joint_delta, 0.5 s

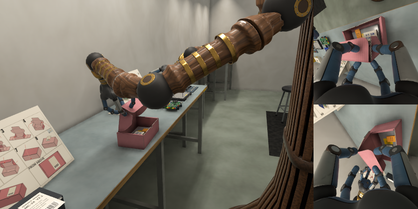R joints 57 72 -108 134 19 -69 -26, 658 -107 1051, 71 23 -66, -38 92 -9, 72, tips 0 -46 179, 46 0 179, 0 46 179, -46 0 179. L joints 35 60 -70 80 82 -92 -21, 741 100 1000, -14 -45 -88, -54 78 -31, 56, tips 0 40 177, 38 0 177, 0 -36 177, -36 0 176. Torso joints 434. Base. Camera 179 1040 1362, 36 -88 -31, -93 -36 -4

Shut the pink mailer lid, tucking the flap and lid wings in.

R469571617393863535437506t500497500i503500500m500503500r497500500 L500499499501497502500496t500497500i498500500m501502500r502500500 B500500500
